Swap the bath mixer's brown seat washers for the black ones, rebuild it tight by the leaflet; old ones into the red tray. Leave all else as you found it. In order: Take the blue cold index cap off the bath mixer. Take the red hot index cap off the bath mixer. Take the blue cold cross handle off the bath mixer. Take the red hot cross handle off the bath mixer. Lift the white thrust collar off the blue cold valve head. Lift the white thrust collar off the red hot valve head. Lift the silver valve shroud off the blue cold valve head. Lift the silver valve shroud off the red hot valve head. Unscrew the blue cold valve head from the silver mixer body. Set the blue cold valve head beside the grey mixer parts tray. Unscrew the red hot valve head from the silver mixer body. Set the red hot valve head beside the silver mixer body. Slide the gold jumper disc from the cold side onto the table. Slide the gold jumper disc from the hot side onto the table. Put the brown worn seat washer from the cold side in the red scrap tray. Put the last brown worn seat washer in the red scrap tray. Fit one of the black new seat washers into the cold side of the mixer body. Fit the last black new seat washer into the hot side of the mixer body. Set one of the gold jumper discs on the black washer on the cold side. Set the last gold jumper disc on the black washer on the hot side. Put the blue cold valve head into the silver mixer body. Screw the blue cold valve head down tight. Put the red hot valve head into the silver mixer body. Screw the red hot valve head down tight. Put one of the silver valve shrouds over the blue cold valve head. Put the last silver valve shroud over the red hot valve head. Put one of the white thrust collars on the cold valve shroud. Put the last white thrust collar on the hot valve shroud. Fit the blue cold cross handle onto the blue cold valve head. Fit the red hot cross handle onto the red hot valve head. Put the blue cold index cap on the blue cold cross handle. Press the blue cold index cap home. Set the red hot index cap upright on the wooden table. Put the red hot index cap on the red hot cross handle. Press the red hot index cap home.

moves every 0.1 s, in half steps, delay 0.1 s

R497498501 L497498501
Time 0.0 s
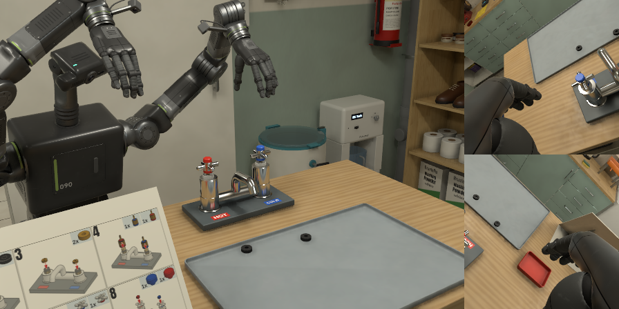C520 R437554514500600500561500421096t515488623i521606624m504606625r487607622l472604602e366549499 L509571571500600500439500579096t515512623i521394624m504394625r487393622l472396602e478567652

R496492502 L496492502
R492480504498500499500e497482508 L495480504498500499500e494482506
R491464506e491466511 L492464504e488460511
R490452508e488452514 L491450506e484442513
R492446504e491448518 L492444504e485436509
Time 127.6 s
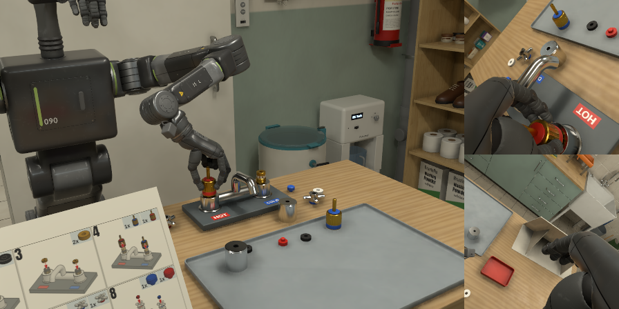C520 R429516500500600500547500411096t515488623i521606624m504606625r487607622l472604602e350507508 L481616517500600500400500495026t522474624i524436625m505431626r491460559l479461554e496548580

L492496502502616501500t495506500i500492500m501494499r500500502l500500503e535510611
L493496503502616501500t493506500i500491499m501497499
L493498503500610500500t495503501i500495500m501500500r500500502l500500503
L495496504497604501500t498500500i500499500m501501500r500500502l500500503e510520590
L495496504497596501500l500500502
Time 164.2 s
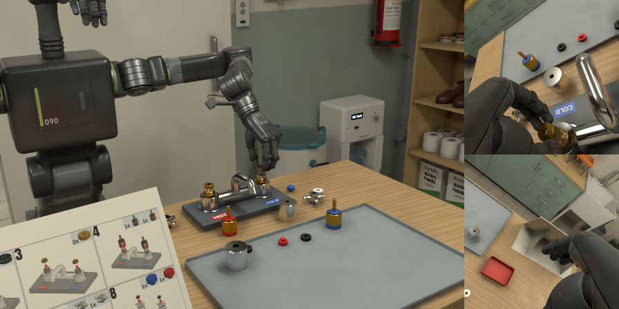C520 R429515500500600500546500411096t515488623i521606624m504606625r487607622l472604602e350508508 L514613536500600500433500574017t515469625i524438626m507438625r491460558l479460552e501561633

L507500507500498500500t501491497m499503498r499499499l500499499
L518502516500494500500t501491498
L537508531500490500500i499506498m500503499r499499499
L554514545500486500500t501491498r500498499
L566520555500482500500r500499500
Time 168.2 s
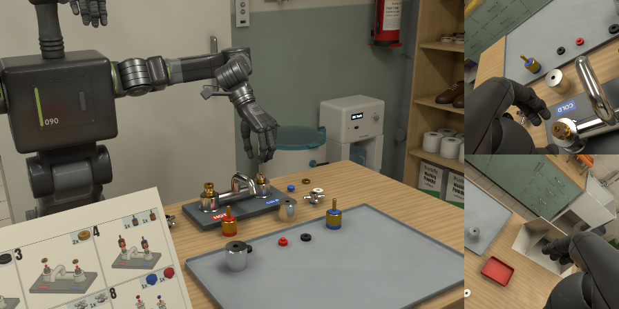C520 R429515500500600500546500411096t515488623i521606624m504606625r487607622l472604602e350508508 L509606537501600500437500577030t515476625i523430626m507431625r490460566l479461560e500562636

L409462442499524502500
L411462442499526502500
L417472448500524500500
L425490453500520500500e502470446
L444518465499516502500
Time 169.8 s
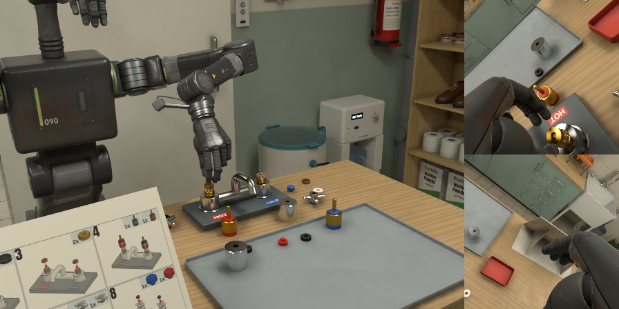C520 R429515500500600500546500411096t515488623i521606624m504606625r487607622l472604602e350508508 L481611518500600501461500592030t515476625i523430626m507431625r490460566l479461560e504554612

L497520501
L496518502
L497512501t500497500i500504500m500502500
L497506501500498500500t500494500i500506500m500505500
Li500506500
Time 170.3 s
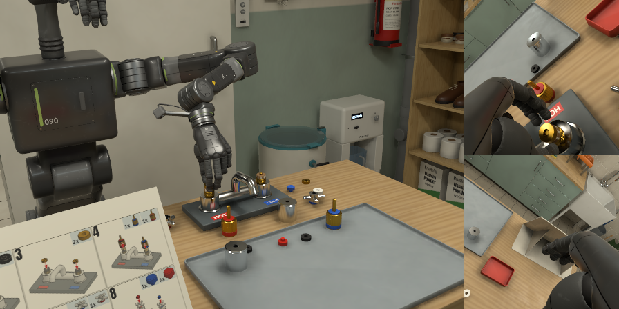C520 R429516500500600500546500411096t515488623i521606624m504606625r487607622l472604602e350508508 L481616518500600500461500592029t515475625i523431626m506431625r490460566l479461560e504556612

Lt500495500i500506500m500505500
Lt500495500i500506500m500505500
Lt500500499i500501499m500505500
Lt500496499i500503499m500501500
Lt501489497i499505498m500502498r500500498l500500498
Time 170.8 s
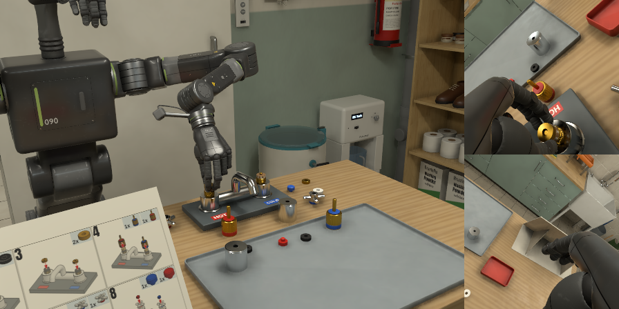C520 R429516500500600500546500411096t515488623i521606624m504606625r487607622l472604602e350508508 L481616518500600500460500592018t515471625i524438626m507438626r490460566l479461560e504556612

L497496501t501487497i499506499m500503498r500500497
L497490501i499506498l501500497
L497484501i499507498m499505498r500500497
L497480501r500500497l501500498
L497480501t502489497r500500497l500500498
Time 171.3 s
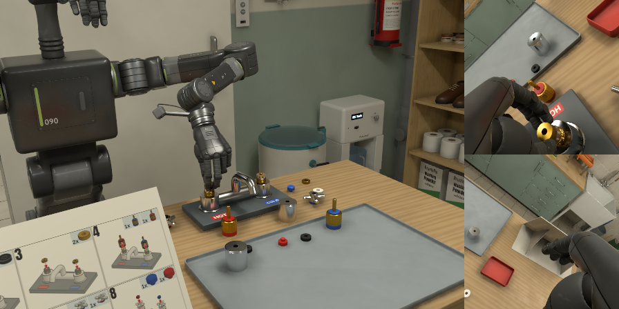C520 R429516500500600500546500411096t515488623i521606624m504606625r487607622l472604602e350508508 L481615518500600500460500592016t514469624i524438626m506437625r490460563l479461557e504556612

hold
L499494502m500504499r500500497l500500498
hold
Lr500499498l500499498
hold
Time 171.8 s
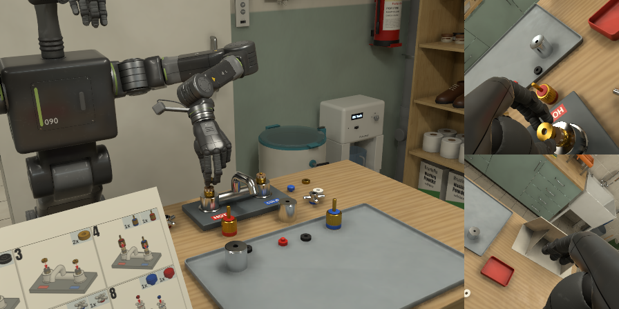C520 R429516500500600500546500411096t515488623i521606624m504606625r487607622l472604602e350508508 L481613518500600500460500592016t514469624i524438626m506438625r491460558l479461553e504555612

L489498498500502500500t502490497r499499498l500499498e499494497
L477502495500504500500t502491497m500503498r499499499e499492487
L453506488500512500500t502491498l500499499e499494473
L427512481500520500500t502492498i499506498r500498499e496492455
L409516474500524500500m500503499
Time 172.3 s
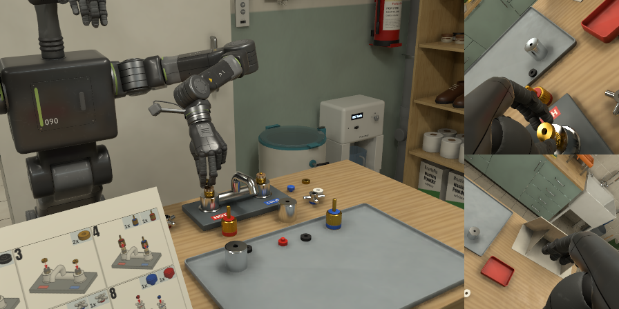C520 R429515500500600500546500411096t515488623i521606624m504606625r487607622l472604602e350508508 L477614517500600500464500593016t515469624i524438626m506438625r490458557l478459551e504554609

L399520472500526500500r500499500
L392520472499530502500
L392520472499530502500e478498416
L396526473500528500500e473498413
L402536474498526499500
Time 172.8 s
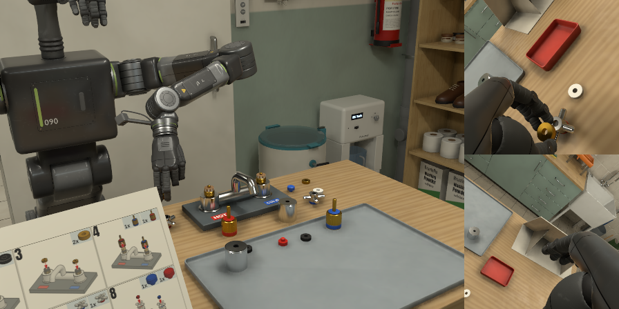C520 R429515499500600500546500411096t515488623i521606624m504606625r487607622l472604602e350508508 L451619509500600500487500599016t515469624i524439626m506438625r490457556l478459551e501553590

L422548480498522499500
L448556488499514502500t501490497
L473550494499506502500
L489534498
L496518499t501495499i499503499m500501499
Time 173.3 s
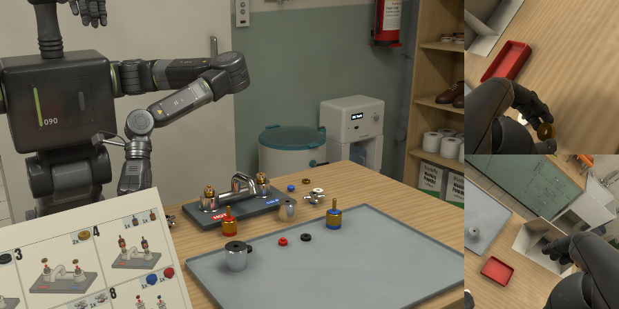C520 R429516499500600500546500411096t515488623i521606624m504606625r487607622l472604602e350508509 L435632504500600500503500600016t515469624i524439626m506438625r490457556l478459551e496560574

Lt500501500i500501500m500501500
Li500499500m500499500
L499498502t500502500i500498500m500498500
Lt501502500i500497500m500497500
Lt501503500i500497500m500497500
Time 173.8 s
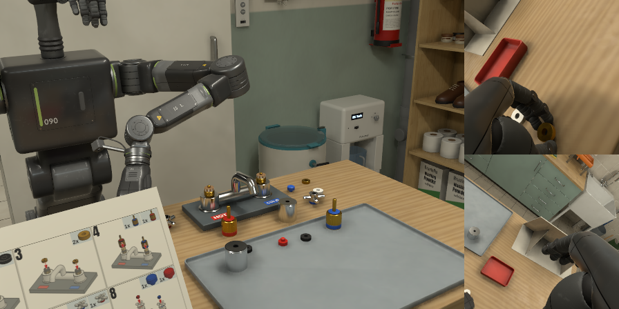C520 R429515500500600500546500411096t515488623i521606624m504606625r487607622l472604602e350508509 L434634504500600500503500600019t515471624i524437626m506436625r490457556l478459551e496562574

Lt500505500i500493500m500496500r500501502l500500502
Li499495500r500503504l500501503
Lt500502500r500502506l501502506
Lr500501504
L497498501500498500500l500500503
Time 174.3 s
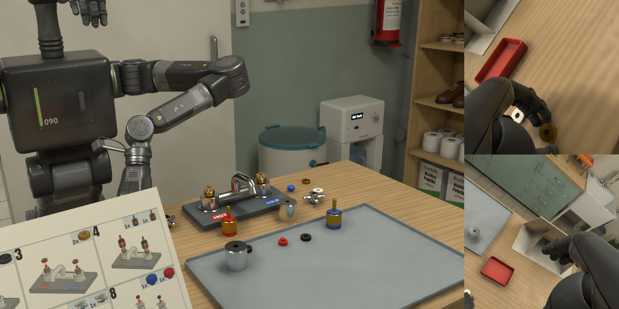C520 R429516500500600500546500411096t515488623i521606624m504606625r487607622l472604602e350508508 L434634504500600500503500600030t515476624i524430626m506432625r490460561l478460555e496562574

Lm500499501r500500502l500500502
L497494501r500500502l500500502
L499480502r500500502
L502462504r500500502e500470507
L516438508500494500500
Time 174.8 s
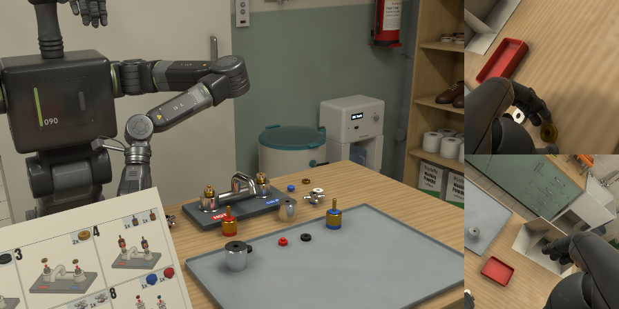C520 R429516500500600500546500411096t515488623i521606624m504606625r487607622l472604602e350508508 L434633504500600500502500600031t515476624i523430626m506430626r490460564l478460559e496561574

L533424515500490500500
L560428525501482498500
L585442534501476498500
L599458539500474500500e526488596
L602464541500472500500e520492597
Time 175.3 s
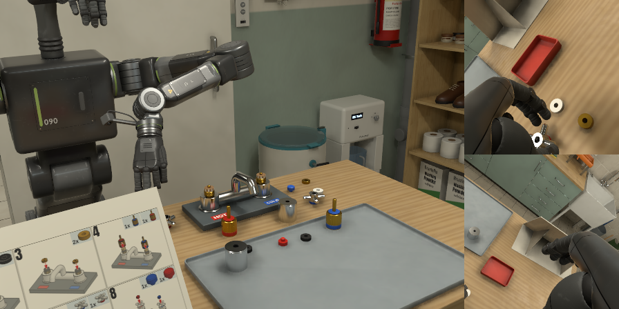C520 R429515500500600500546500411096t515488623i521606624m504606625r487607622l472604602e350508509 L447617509500600500490500600031t515476624i523430626m506430626r490460566l478460559e500552588

L602466541500472500500e516502596
L602468541503472499500e510506590
L604464542501470498500
L601464540501470498500
L604464542501470498500
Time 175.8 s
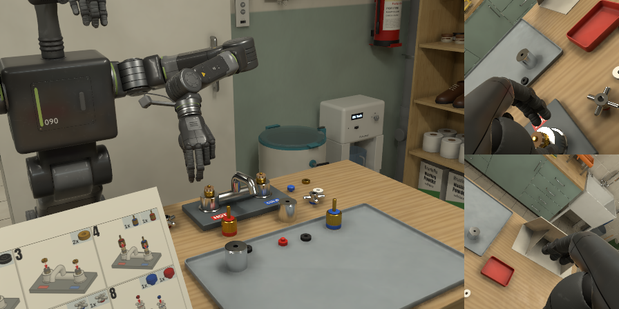C520 R429516500500600500546500411096t515488623i521606624m504606625r487607622l472604602e350508508 L474609520500600500466500594031t515476624i523430626m506430626r490460566l478460559e503552612

L604466542500472500500
L604466542500472500500
L602470538501472498500
L590484535501474498500
L576504530501478498500
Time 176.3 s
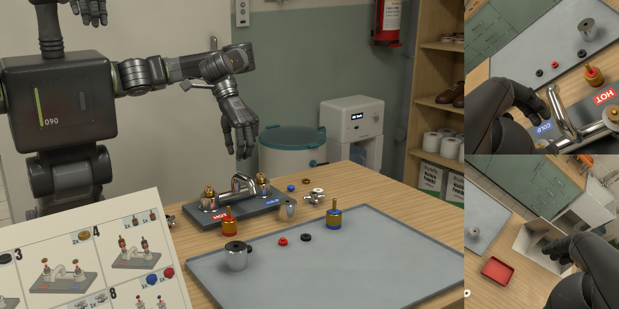C520 R429515500500600500546500411096t515488623i521606624m504606625r487607622l472604602e350508508 L501600531499600499443500582031t515476624i523430626m506430626r490460566l478460559e502558629

L553536521501484498500
L533558512501490498500
L513558506
L501542503e499504504
L496520499e499500502
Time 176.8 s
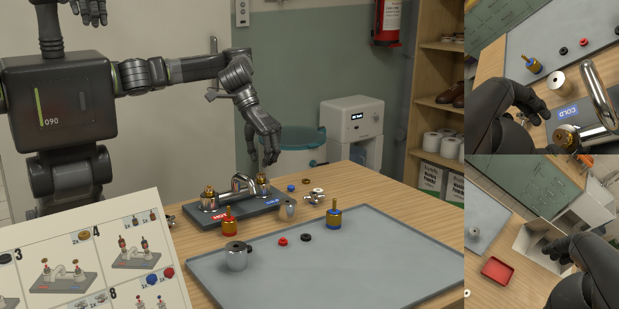C520 R429516500500600500546500411096t515488623i521606624m504606625r487607622l472604602e350508508 L514610536500600500433500574031t515476624i523430626m506430626r490460566l478460559e501562633

Le499498502
hold
hold
L497498501
L497504501
L498510499
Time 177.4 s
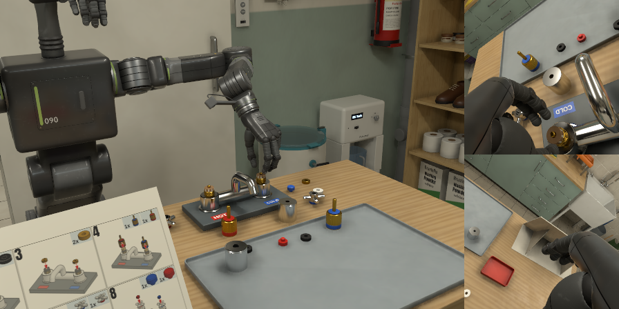C520 R429516500500600500546500411096t515488623i521606624m504606625r487607622l472604602e350507508 L514613536500600500433500574031t515476624i523430626m506430626r490460566l478460559e501561633

L500516500
L500522500
L499520502
L498514499t500497500i500504500m500504500
Lt500495500i500506500m500506500
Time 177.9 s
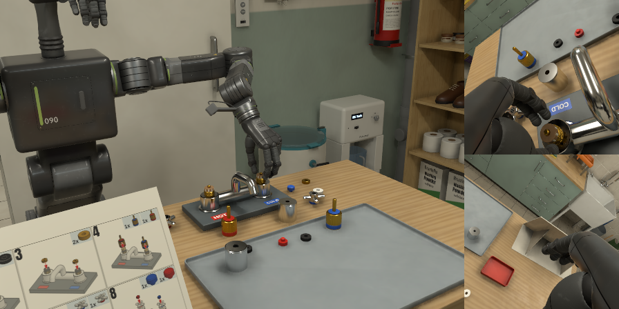C520 R429516500500600500546500411096t515488623i521606624m504606625r487607622l472604602e350507508 L514617536500600500433500574031t515476624i523430626m506430626r490460566l478460559e501562633

Li500506500m500506500
Lt500496500i500506500m500506500
Lt500501500i500506500m500506500
Lt500501500i500501500m500506500
L497498501t500495499i500502499m500502499
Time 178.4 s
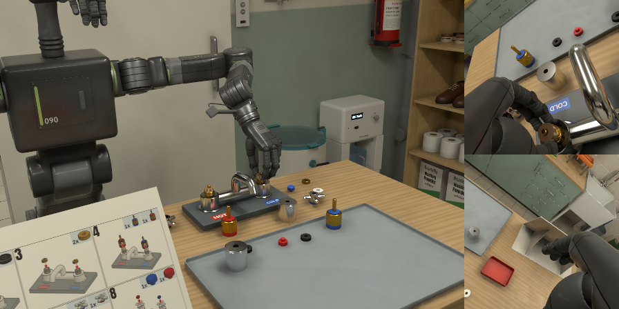C520 R429515500500600500546500411096t515488623i521606624m504606625r487607622l472604602e350507508 L514618536500600500433500574019t515473625i524438626m506439626r490460566l478460559e502562633

Lt501488497i499504498m500503497r500500498l500500499
L496496502t501485496i499506498m500504497r500500497l501500497
L497490501t501489497m500504498r500500497
L497480501r500500497l501499498
L497472501m500505498r500500497l500500498
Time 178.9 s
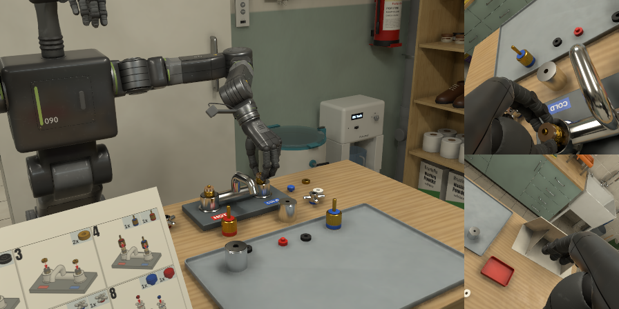C520 R429515500500600500546500411096t515488623i521606624m504606625r487607622l472604602e350507508 L514618536500600500433500574017t515470624i524438626m506439625r490460563l479460557e501562633

L497468501r500500497l500500498
L497478501i499507498r500500497l500500498
Lt501489498r500499497l500499498
Lt501489497l500499498
Lr500499498l500499498
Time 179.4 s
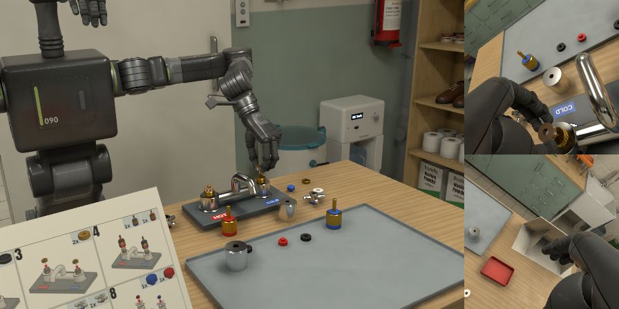C520 R429515500500600500546500411096t515488623i521606624m504606625r487607622l472604602e350507508 L514613536500600500433500574017t515471624i524439626m506440625r490460559l479460554e501562633

Lt501488497l500499498
L498488499t501489497r499499499
L498474499t501490497i499506498
L493456493497502501500t501491498m500504498r500499499
L482444484500506500500r500499499
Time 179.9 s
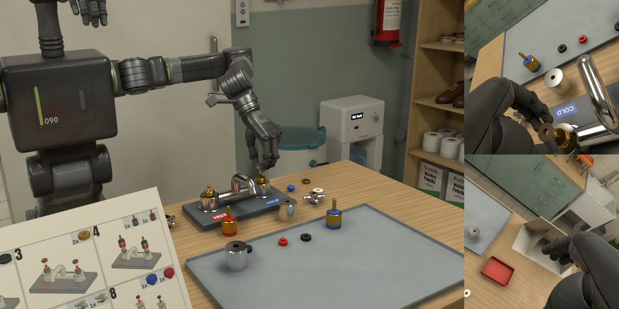C520 R429515500500600500546500411096t515488623i521606624m504606625r487607622l472604602e350507508 L514611536500600500433500574016t515471624i524438626m506440625r490458556l478458551e501561633

L465448465500512500500e503474471
L449468447500518500500i499505499m500503499e506468454
L435490431500522500500e508470441
L427508421500526500500e506474425
L423516416500528500500e503476418
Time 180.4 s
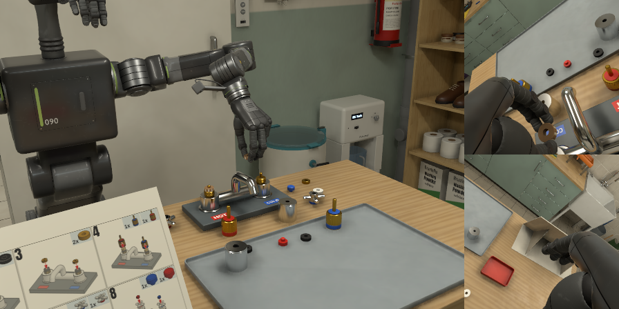C520 R429516500500600500546500411096t515488623i521606624m504606625r487607622l472604602e350508508 L505602525500600500442500582017t515471624i524438626m507440625r490457556l478458551e503555624

L422520418500530500500e499484413
L422518418498530499500e495486416
L422520418497528501500t502491498e490490412
L422520418497528501500e486496412
L422518418500528500500e481500409
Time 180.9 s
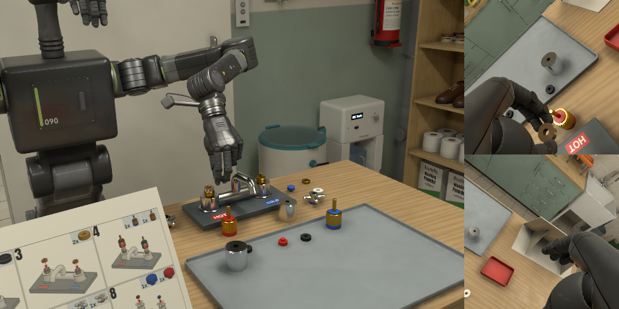C520 R429515500500600500546500411096t515488623i521606624m504606625r487607622l472604602e350508508 L486607503500600500465500594017t515471624i524438626m507440625r490457556l478458551e503550601

L423518416500528500500e475500410
L423516416497528501500e468502410
L424520419498528499500e464508412
L424518419498528499500e460516414
L424518419498528499500e455520415
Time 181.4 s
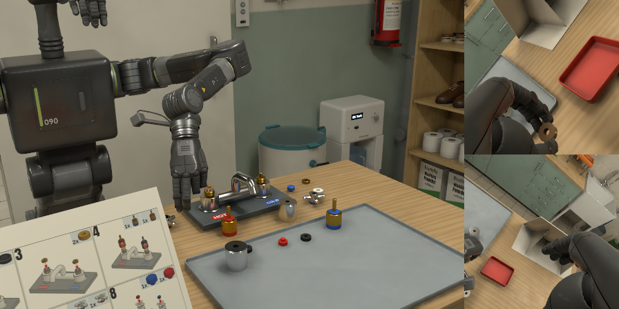C520 R429516499500600500546500411096t515488623i521606624m504606625r487607622l472604602e350508508 L467613481500600500490500599017t516471624i524438626m507440625r490457556l478458551e496551577

L424518419497528501500e450522419
L424520422497528501500e444528421
L431520426497526501500e443532427
L445524442498520499500
L466526464498512499500
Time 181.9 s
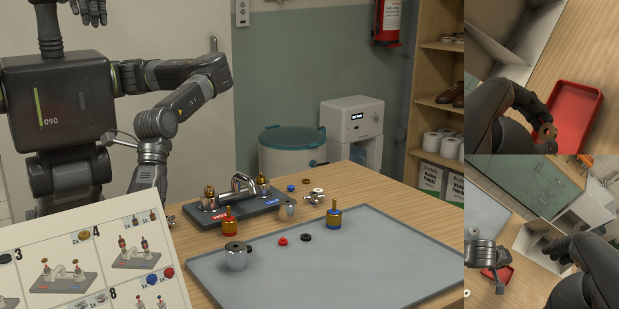C520 R429515500500600500546500411096t515488623i521606624m504606625r487607622l472604602e350507509 L448618460499600500515500599017t516471624i524438626m507440625r490457556l478458551e482557555

L484520485
L495510497499502502500
Lt500492498i499506498m500502499
hold
hold
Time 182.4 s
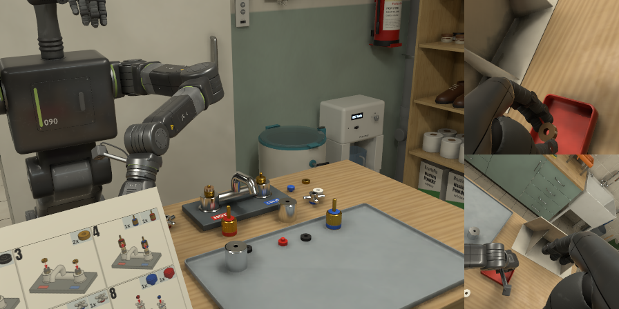C520 R429515500500600500547500411096t515488623i521606624m504606625r487607622l472604602e350508509 L444623455499600500521501598017t516471624i524438626m507440625r490457556l478458551e478561551

L499510502499500497500
L498522499
L498538499
L498544499
L499538502501498498500
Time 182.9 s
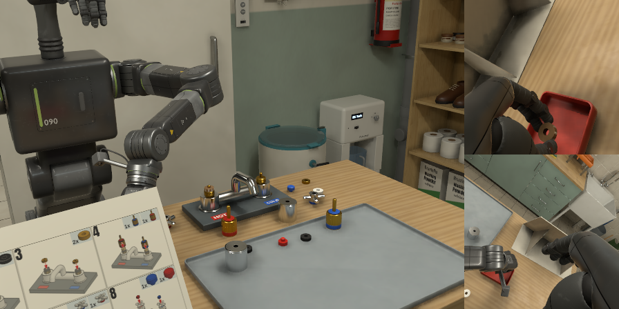C520 R428515500500600500546500411096t515488623i521606624m504606625r487607622l472604602e350508509 L444627454500600499521501598017t515471624i524438626m507440625r490457556l478458551e478564550

L499522502t501494499i499504499
L499510502t500498500i500502500m500501500
Lt500501500i500499500m500499500
Li500498500m500498500
Lt500501500i500497500m500497500
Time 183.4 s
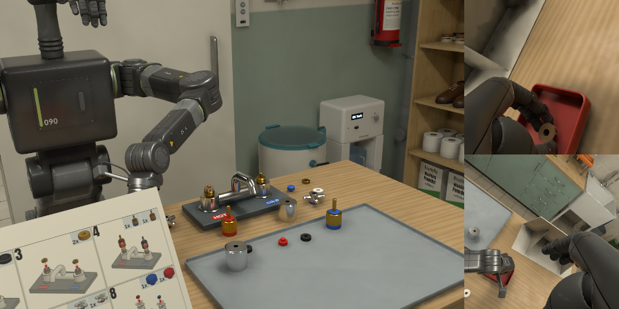C520 R428515500500600500546500411096t515488623i521606624m504606625r487607622l472604602e350508509 L444633454501600500520500598018t515472625i524438626m507439625r490457556l478458551e477567549

Lt500502500i500497500m500497500
Lt500506500i500492500m500493500r500501501l500501501
Li500492500r500503503
Lt500506500i500493500r500502506l501502505
L499500502500498500500i500495500l501501503
